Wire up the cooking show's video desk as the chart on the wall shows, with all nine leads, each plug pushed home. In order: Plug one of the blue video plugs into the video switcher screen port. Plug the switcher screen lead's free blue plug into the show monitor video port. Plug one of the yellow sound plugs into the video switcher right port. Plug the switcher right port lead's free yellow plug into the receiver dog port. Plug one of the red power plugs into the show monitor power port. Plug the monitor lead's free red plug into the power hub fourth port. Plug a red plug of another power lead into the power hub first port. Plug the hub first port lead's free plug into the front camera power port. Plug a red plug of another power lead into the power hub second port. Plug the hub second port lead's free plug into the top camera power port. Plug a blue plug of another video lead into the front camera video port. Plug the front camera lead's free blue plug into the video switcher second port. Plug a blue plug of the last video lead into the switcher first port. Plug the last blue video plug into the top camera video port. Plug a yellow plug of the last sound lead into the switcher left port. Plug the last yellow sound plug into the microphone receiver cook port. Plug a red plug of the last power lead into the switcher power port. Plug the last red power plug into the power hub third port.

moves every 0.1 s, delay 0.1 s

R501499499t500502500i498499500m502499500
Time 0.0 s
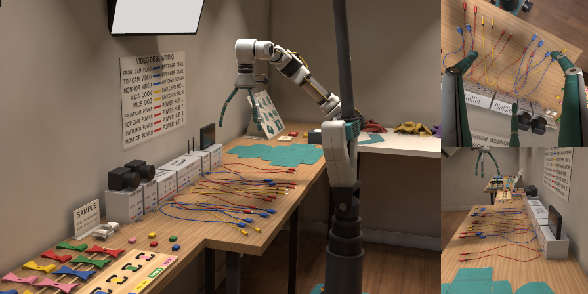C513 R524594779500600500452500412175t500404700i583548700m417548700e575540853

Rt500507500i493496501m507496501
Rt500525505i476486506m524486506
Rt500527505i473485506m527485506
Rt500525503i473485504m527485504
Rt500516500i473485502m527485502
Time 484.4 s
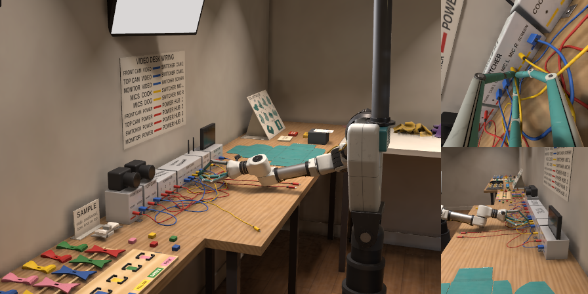C513 R478665847410525534524597492000t500496699i505506694m497506694e627632795

hold
hold
hold
Rt500484501i504502499m496502500
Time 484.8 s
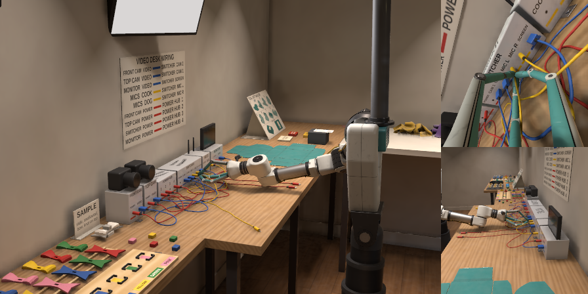C513 R478665847410525535524597492000t500496699i505506695m497506694e627633795

Rt500486500i511506498m489506498
Rt500487499i509506497m491506497
Rt500484500i513508500m487507499
Rt500481501i506502505m493502505
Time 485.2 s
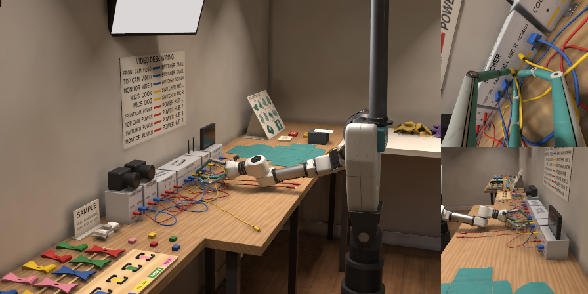C513 R476666848410525535523597491020t500482698i513510692m489510692e626633794

Rt500481501i501499505m499498505
Rt500490500i498497504m502496504
Ri498498503m501498503
Ri500499502
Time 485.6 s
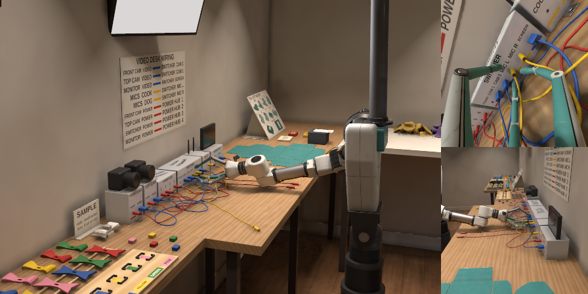C513 R476666848410525535523597491041t500460699i517511697m483511697e626633794

hold
Rm500499501
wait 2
R506497496
R510497494
R510497494
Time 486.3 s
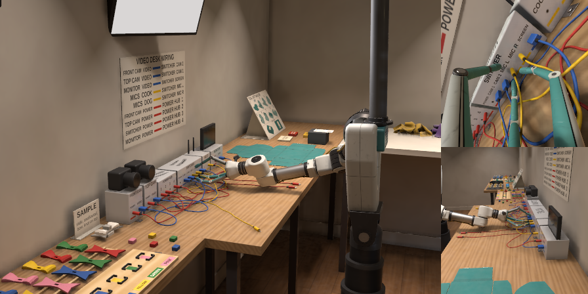C513 R476665848410525535523597491041t500459699i517510699m483510700e627633794

hold
hold
hold
hold
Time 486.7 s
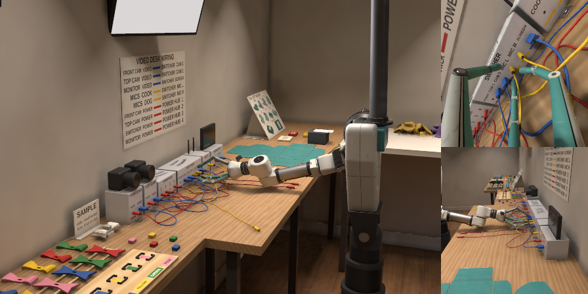C513 R479665847410525535523597491041t500459699i517510699m483510700e629632795

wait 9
R501489494499501498500
R505482492498502496500
R510476493497504494500
R514480492495508491500
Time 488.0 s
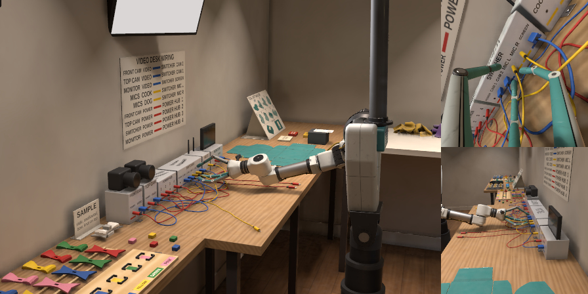C513 R479663846410526535524597491041t500459699i517510699m483510700e630626798

R515483491494512489500
R515486489493514487500
R516488487492515485500
R514488486492515485500
